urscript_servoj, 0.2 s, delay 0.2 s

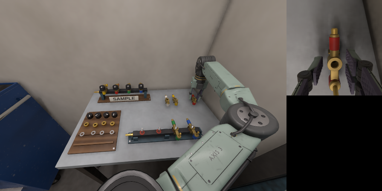R joints 83 104 -91 63 -82 97 12, 613 -518 29, -5 -7 -100, -55 -83 9, 38. Torso joints 586. Base. Camera 237 -25 468, 73 -23 -64, -30 -95 0
servoj([1.4571, 1.8081, -1.5827, 1.0924, -1.4387, 1.6867, 0.2148])
rq_move(175)
set_torso([0.586])
set_base([0.000, 0.000, 0.0000])

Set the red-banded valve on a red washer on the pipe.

servoj([1.4599, 1.8009, -1.5868, 1.0971, -1.4434, 1.6787, 0.2083])
rq_move(222)
